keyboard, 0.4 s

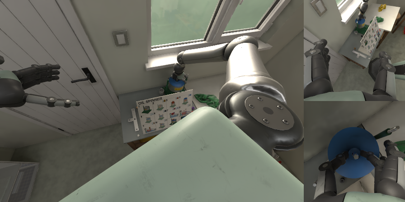R 233 660 673, 19 89 42, 96 -8 -27, 24, tips 0 -22 144, 23 78 145, 0 20 146, -23 78 145. L -291 252 221, 53 59 61, 65 18 -74, 126, tips 0 76 145, 23 -74 147, 0 -74 147, -23 -74 147. Base. Camera 838, 0 84 55, 100 0 0

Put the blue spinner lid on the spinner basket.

R> d2 z2 thumb 0 -15 5 middle 0 23 8
